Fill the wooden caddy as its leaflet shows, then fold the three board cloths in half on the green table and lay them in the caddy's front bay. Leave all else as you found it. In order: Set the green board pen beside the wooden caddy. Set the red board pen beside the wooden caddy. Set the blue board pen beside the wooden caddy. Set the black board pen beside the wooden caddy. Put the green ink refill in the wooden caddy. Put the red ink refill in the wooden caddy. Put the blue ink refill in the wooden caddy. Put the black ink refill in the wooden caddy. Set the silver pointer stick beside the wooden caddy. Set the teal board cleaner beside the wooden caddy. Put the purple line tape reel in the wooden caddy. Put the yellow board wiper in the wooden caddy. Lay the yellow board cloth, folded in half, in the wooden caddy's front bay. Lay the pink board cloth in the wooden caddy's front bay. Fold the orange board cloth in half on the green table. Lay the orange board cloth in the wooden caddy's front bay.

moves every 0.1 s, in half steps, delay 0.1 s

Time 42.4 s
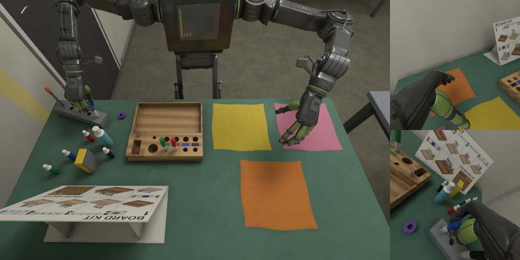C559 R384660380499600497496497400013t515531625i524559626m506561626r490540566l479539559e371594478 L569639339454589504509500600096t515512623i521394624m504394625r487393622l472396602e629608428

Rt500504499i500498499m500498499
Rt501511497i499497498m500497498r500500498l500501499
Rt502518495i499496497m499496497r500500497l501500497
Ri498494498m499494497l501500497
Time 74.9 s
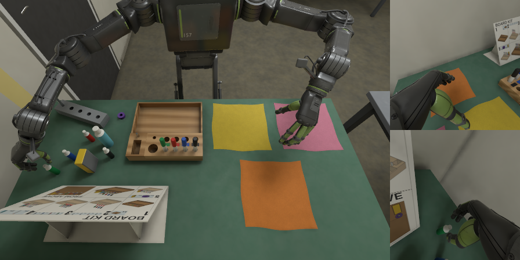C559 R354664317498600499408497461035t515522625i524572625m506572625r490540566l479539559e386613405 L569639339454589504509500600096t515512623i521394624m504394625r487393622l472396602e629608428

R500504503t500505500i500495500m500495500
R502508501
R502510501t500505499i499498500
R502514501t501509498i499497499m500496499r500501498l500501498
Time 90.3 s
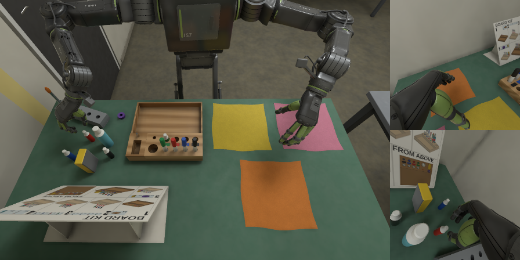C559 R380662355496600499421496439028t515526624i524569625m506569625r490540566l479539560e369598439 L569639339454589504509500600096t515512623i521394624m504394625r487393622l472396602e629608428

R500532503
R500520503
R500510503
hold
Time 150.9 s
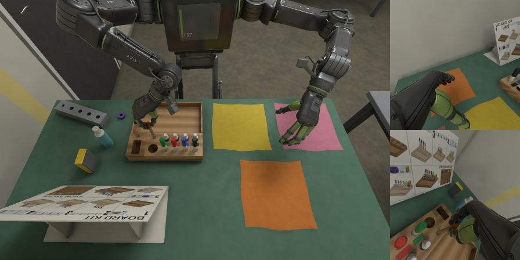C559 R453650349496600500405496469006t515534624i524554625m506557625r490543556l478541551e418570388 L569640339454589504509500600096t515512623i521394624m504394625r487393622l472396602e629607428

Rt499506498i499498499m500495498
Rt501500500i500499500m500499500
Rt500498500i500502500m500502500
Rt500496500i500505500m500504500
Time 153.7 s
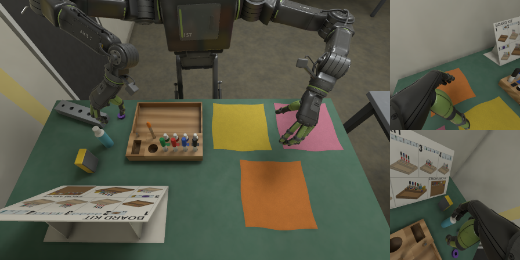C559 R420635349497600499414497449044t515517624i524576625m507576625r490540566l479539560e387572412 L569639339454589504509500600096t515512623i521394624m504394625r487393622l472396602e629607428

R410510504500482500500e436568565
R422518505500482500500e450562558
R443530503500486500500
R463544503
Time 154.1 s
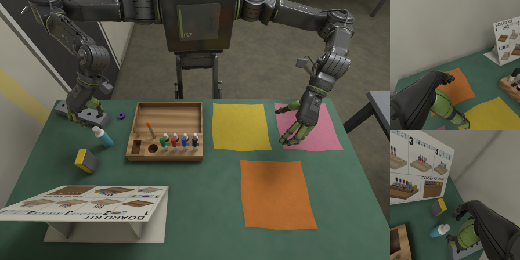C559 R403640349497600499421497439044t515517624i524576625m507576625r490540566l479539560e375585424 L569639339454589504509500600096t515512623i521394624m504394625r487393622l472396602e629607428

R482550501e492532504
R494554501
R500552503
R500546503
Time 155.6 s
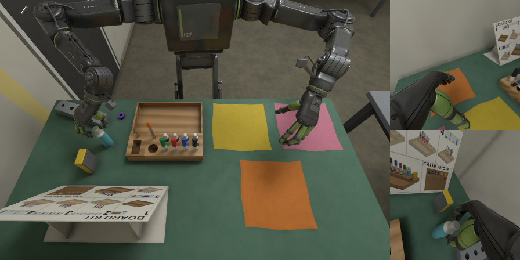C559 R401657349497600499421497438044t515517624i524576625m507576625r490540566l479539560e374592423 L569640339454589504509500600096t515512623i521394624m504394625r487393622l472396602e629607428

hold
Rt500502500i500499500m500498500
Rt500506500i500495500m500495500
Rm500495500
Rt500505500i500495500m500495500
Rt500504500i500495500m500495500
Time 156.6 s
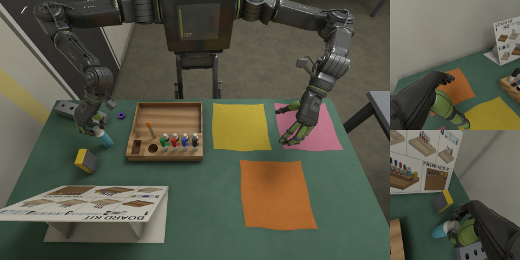C559 R401657349497600499421497438022t515527625i524565625m506564626r490540566l479539560e374592423 L569640339454589504509500600096t515512623i521394624m504394625r487393622l472396602e629607428

Rt500505500i500495500m500494500
Rt500499500i500495500m500500499
Ri500495500
Rt500508498i500498499m500495498
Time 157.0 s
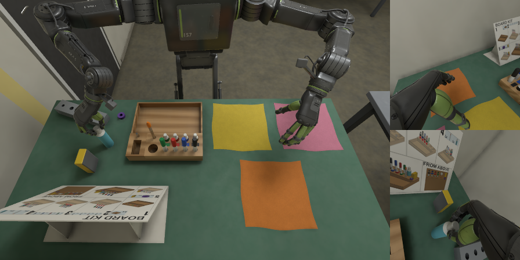C559 R401657349497600499421497438020t515527625i524561626m507563626r490540566l479539560e374592423 L569640339454589504509500600096t515512623i521394624m504394625r487393622l472396602e629607428

Rt501517495i499497498m499491497r500500497l500500498
Rt501516496m499492498l501500497
Rt501516496i499495498m499492497r500500497
Ri499494498m500491497r500500497l501501497
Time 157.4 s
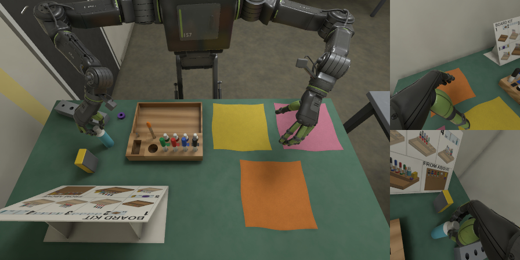C559 R401658349497600499421497438017t515530624i524561625m506562626r490540563l479539557e374592423 L569640339454589504509500600096t515512623i521394624m504394625r487393622l472396602e629607428

hold
Rm500490496r500500497l500500498
Rr500500497l500500498
R500494500
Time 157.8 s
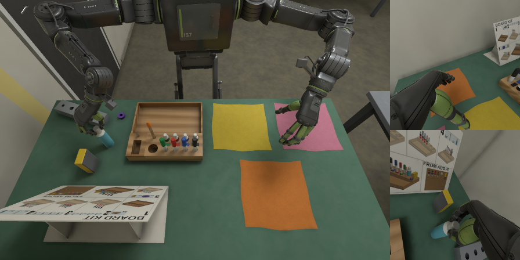C559 R401657349497600499421497438016t515530625i524561625m506562626r491540560l479540555e374592423 L569640339454589504509500600096t515512623i521394624m504394625r487393622l472396602e629607428

R500488500r500501498l500501498
R500476503
R500464503
R500454503r499501499l500501498
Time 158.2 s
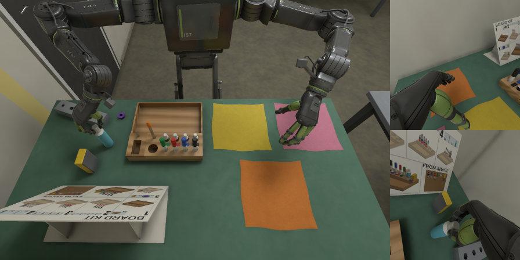C559 R401654349497600499421497438016t515530625i524561625m506562626r491541558l479541552e374592424 L569640339454589504509500600096t515512623i521394624m504394625r487393622l472396602e629607428

R500446503t501517495i499493498m500489496
R502444501t501519494m499488495r499501499
R503444500t502521493i498492497m499487494r500501499e503482500
R508446499e508476493
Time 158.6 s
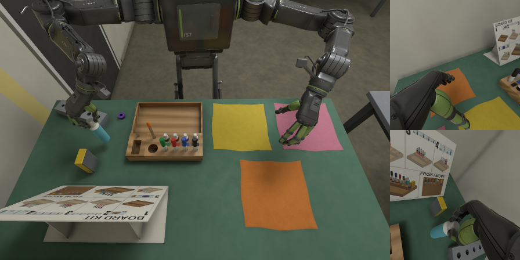C559 R401643349497600499421497438016t515530625i524560625m506562626r490542557l478542551e374590425 L569639339454589504509500600096t515512623i521394624m504394625r487393622l472396602e629607428

R519448494r500501499
R541460485502502501500i499492498
R567472472500504500500
R584484467499506502500
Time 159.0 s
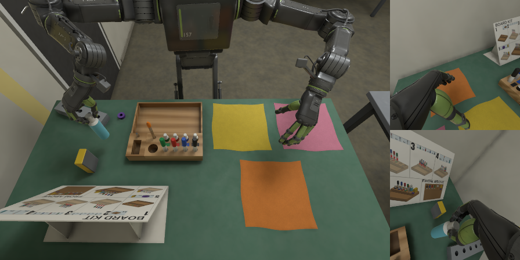C559 R410633345497600499420497440016t516530625i524560625m506561625r490543556l478542551e379582417 L569639339455589504509500600096t515512623i521394624m504394625r487393622l472396602e629607428

R589492466e560466425
R591498470500504500500e563470430
R589498476500504500500e567476435
R589498483500504500500
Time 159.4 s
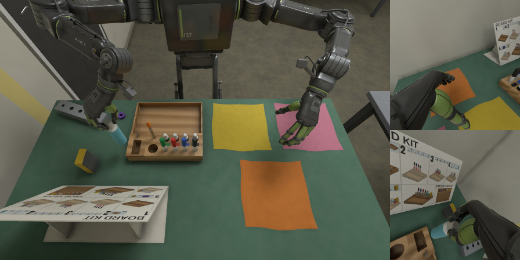C559 R427633339496600499419497442016t516530625i524560625m506561625r490543556l478542551e389577405 L569640339454589504509500600096t515512623i521394624m504394625r487393622l472396602e629607428

R591496490498504499500
R590502496498504499500
R583512498500504500500
R559526501t500521493e549504466
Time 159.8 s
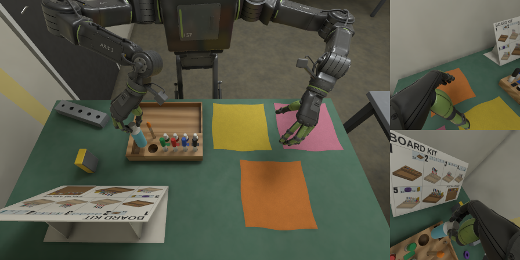C559 R450634337496600499416496445016t516530625i524560625m506561625r490543556l478542551e408575391 L569640339454589504509500600096t515512623i521394624m504394625r487393622l472396602e629607428

R528540503e527512480
R505538504500500497500
R498526503
R496510502
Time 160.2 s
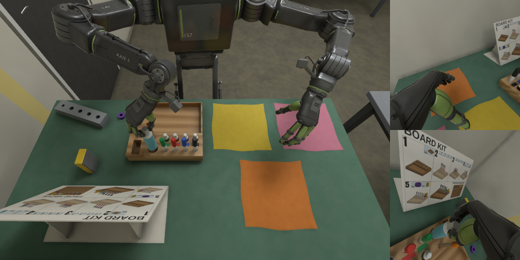C559 R454641337497600500416497445016t515530624i524560625m506561625r490543556l478542551e411577388 L569640339454589504509500600096t515512623i521394624m504394625r487393622l472396602e629607428

R499502502
R499498502
hold
hold
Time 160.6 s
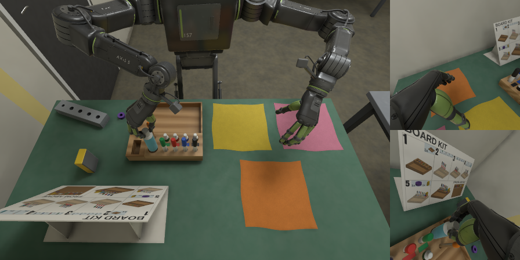C559 R454643337497600499416497445016t515530624i524560625m506561625r490543556l478542551e411578388 L569640339454589504509500600096t515512623i521394624m504394625r487393622l472396602e629607428

hold
hold
R496498502
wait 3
R496498502
R496500502
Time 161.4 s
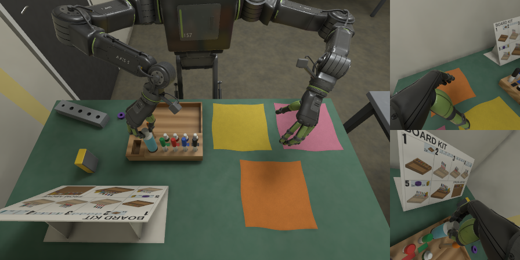C559 R453643337497600499416497445016t515530624i524560625m506561625r490543556l478542551e411578388 L569640339454589504509500600096t515512623i521394624m504394625r487393622l472396602e629607428

R496502502
R496502502
hold
R499500502
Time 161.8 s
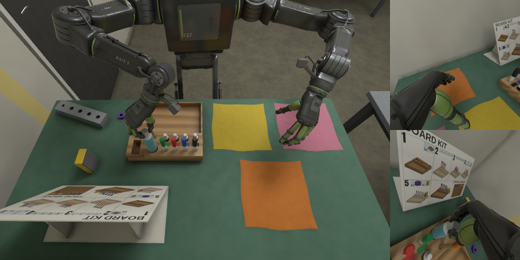C559 R453644337497600499416497445016t515530624i524560625m506561625r490543556l478542551e411579388 L569640339454589504509500600096t515512623i521394624m504394625r487393622l472396602e629607428

R499502502
R499502502
R498504503
R498508503
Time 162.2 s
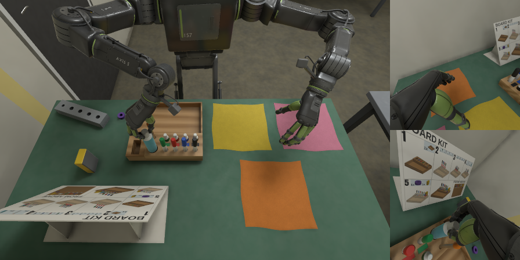C559 R453644337497600499416497445016t515530624i524560625m506561625r490543556l478542551e411579388 L569640339454589504509500600096t515512623i521394624m504394625r487393622l472396602e629607428

R497514500
R497516500t500520493i498492497m500486493
R499518502
R500518503
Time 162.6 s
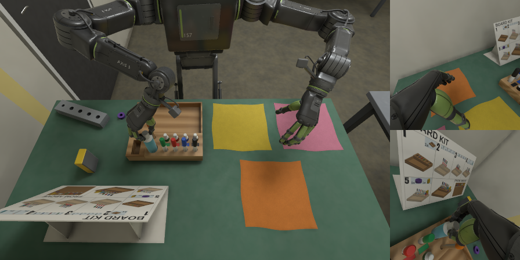C559 R453648336497600499416497445016t515530624i524560625m506561625r490543556l478542551e411581387 L569640339454589504509500600096t515512623i521394624m504394625r487393622l472396602e629607428

R498518503
R498516503
R498514503
R499510502
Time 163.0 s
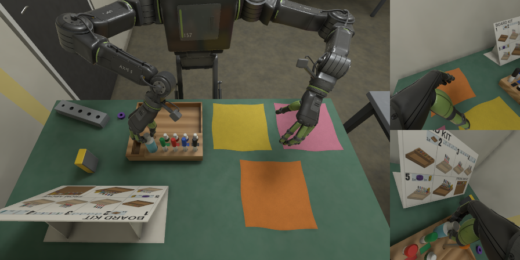C559 R453652337497600499416497445016t515529624i524560625m507561625r490543556l478542551e411583386 L569640339454589504509500600096t515512623i521394624m504394625r487393622l472396602e629607428

R499506502
R499502502
hold
hold
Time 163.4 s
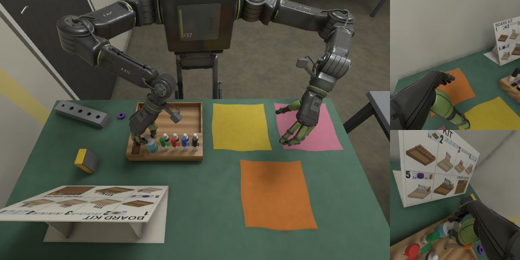C559 R453654337497600499416497445016t515529624i524560625m507561625r490543556l478542551e411584386 L569640339454589504509500600096t515512623i521394624m504394625r487393622l472396602e629607428

R496498502t501516496i499495499m499490496
Rt500505499i500498500m500497499
R499498502t500499500i500501500m500501500
Rt500497500i500503500m500503500e507494498
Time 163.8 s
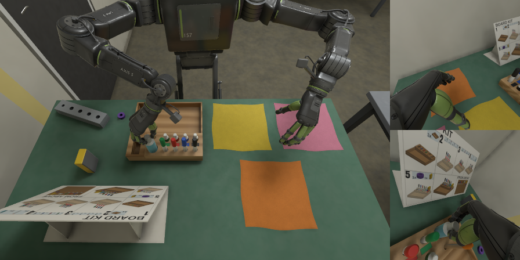C559 R453654336497600499416497445017t515528625i524560625m507562626r490543556l478542551e411584386 L569640339454589504509500600096t515512623i521394624m504394625r487393622l472396602e629607428

Rt500495500i500505500m500505500
Rt500493499i500509499m500509499r500498504l500499504
Rt500497500i500507500m500506500r500499504l500499503
Rm500503500r500498507l501498506
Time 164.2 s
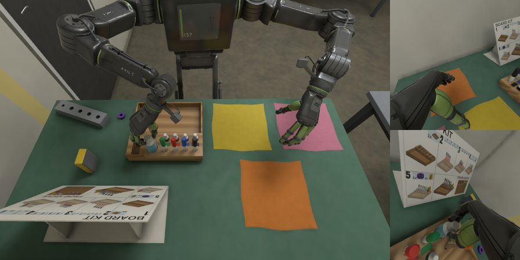C559 R453654336497600499416497445031t515522624i524567625m507569625r490541558l478541553e411583386 L569640339454589504509500600096t515512623i521394624m504394625r487393622l472396602e629607428

Rl500499503
Rr500500504
Rr500500502l500500502
Rr500500502
hold
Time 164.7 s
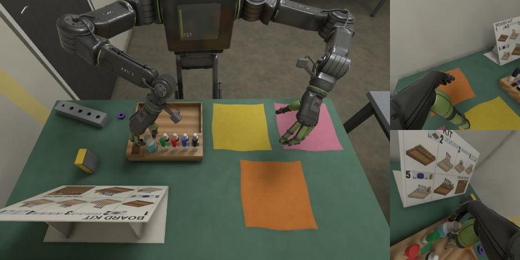C559 R453654336497600499416497445032t515523625i524570625m507570625r490540565l478539558e412584386 L569640339454589504509500600096t515512623i521394624m504394625r487393622l472396602e629607428

Rt500495500i500506500m500505500r500500501l501500502
R498492503t500491500i500510500m500510500r500500501
R498482503
R499466502
R499454502
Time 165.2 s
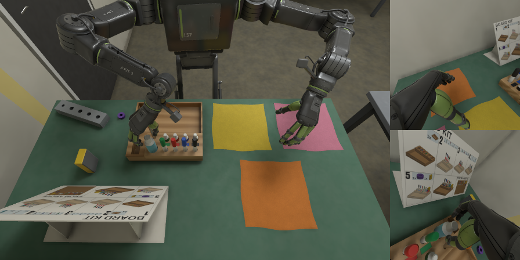C559 R453652337497600500416497445050t514515625i524579625m507580626r490540566l479539560e411582387 L569640339454589504509500600096t515512623i521394624m504394625r487393622l472396602e629607428

R497442500
R495438504
R481442509499498502500e486470519
R467452515500492500500
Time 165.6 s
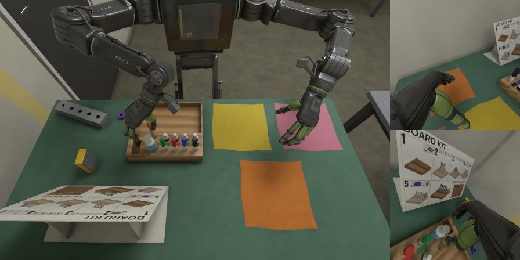C559 R452641337497600499416497445051t514514625i524580625m507580625r490540566l479539560e410578388 L569640339454589504509500600096t515512623i521394624m504394625r487393622l472396602e629607428

R444472526500482500500
R425490535500472500500
R416502540500470500500
R417506546499470502500e414522584
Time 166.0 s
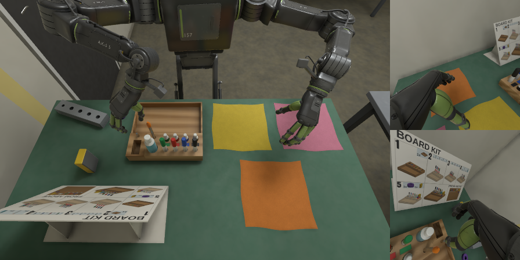C559 R439635342497600498426497433051t514514625i524580625m507580625r490540566l479539560e392577403 L569640339454589504509500600096t515512623i521394624m504394625r487393622l472396602e629607428

R425514552499470502500
R436518557500470500500
R450520558500470500500
R460520555501468498500
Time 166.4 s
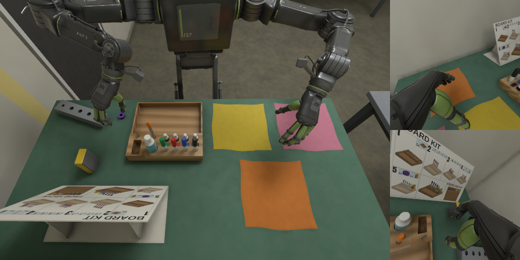C559 R423638354497600497443496418051t514514625i524580625m507580625r490540566l479539560e375586423 L569639339454589504509500600096t515512623i521394624m504394625r487393622l472396602e629607428

R466524557501466498500
R468526561501466498500
R469528566500468500500
R472530569500468500500
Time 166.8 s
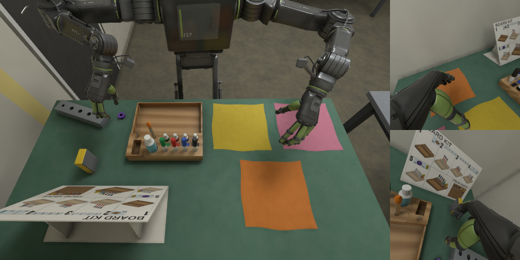C559 R416643364498600497463496407051t514514625i524580625m507580625r490540566l479539560e369597440 L569640339454589504509500600096t515512623i521394624m504394625r487393622l472396602e629607428

R477530562501466498500
R480528552501466498500e514564597
R482528541501470498500e518558585
R486532537500474500500
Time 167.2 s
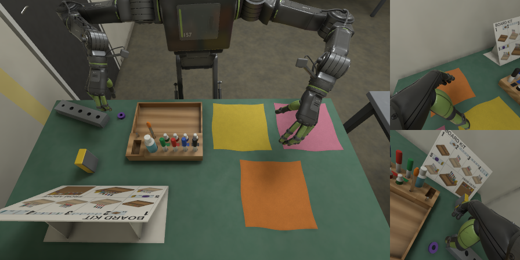C559 R411650378499600497487497401051t514514625i524580625m507580625r490540566l479539560e368612464 L569639339454589504509500600096t515512623i521394624m504394625r487393622l472396602e629607428

R486538532500484500500
R489546529
R492548521
R495550516
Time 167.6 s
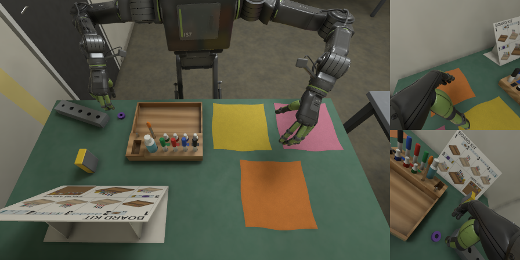C559 R408659385500600497500497400051t514514625i524580625m507580625r490540566l479539560e372618478 L569639339454589504509500600096t515512623i521394624m504394625r487393622l472396602e629607428

R497554508
R498554503e497484498
R499548502e491476491
R500542503e492478487
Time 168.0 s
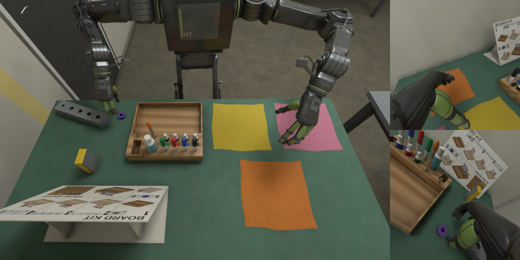C559 R407671387500600497500497400051t514514625i524580625m507580625r490540566l479539560e373617481 L569639339454589504509500600096t515512623i521394624m504394625r487393622l472396602e629607428

R500528500e494486488
R500516500e495488489
hold
hold
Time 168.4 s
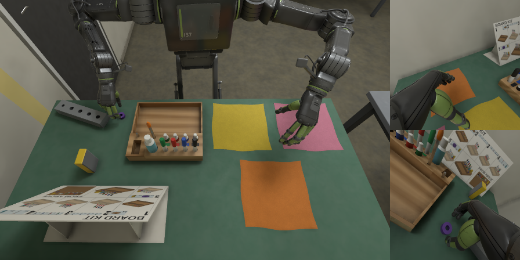C559 R407678387500600497500497400051t514514625i524580625m507580625r490540566l479539560e372613479 L569639339454589504509500600096t515512623i521394624m504394625r487393622l472396602e629607428

hold
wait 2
R503500500
hold
hold
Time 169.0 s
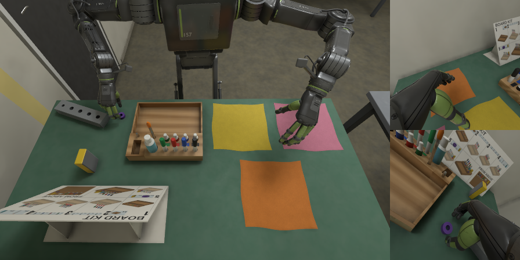C559 R407678387500600497500497400051t514514625i524580625m507580625r490540566l479539560e371613478 L569639339454589504509500600096t515512623i521394624m504394625r487393622l472396602e629607428

hold
R500500500t501505499i500499500m500498499
R500502500t501510499i499496500m500496499r500500498l500500499e496490495
R502508501t500504500i500499500m500499500r500500499l500499500e495484486
R502514501t500498500i500499500m500499500r500500501e495488486
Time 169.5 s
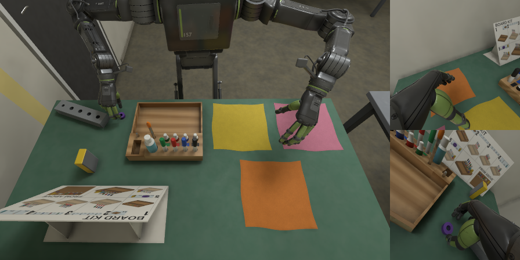C559 R407679387500600497500497400042t515520624i523578625m507578625r490540565l479539559e371612478 L569639339454589504509500600096t515512623i521394624m504394625r487393622l472396602e629607428

R500516500r500500501l500500501e496490485
R500518500m500499500
R500518500
R500516500e495494489
